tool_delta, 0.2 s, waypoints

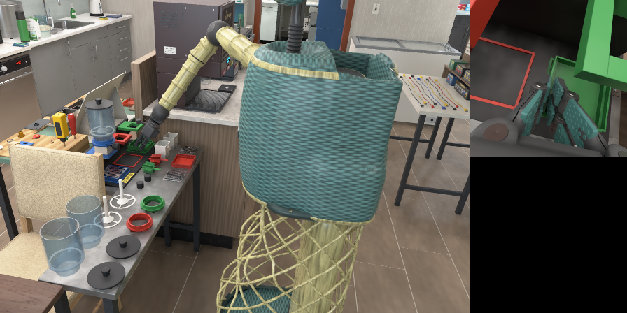R -462 899 1804, -53 85 6, 19 5 98, 7. Base. Camera 952, 2 46 89, 100 -4 0

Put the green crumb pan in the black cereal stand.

R498500502498498499493 B500500500
